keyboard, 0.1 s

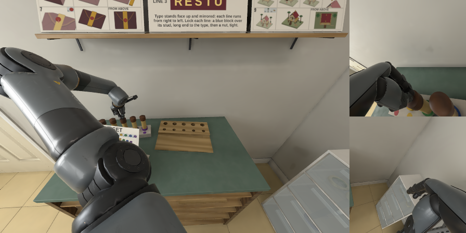R 514 205 56, 0 100 0, 79 0 61, 96, tips 17 -13 122, 29 106 123, 6 107 125, -18 107 121. L -350 468 623, 0 100 2, 75 1 -66, 0, tips 16 -44 122, 24 -51 124, 6 -47 122, -14 -44 56. Base. Head 52 37. Camera 635, 0 60 80, 100 0 0

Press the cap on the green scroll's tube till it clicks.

L> d9 r9 w2
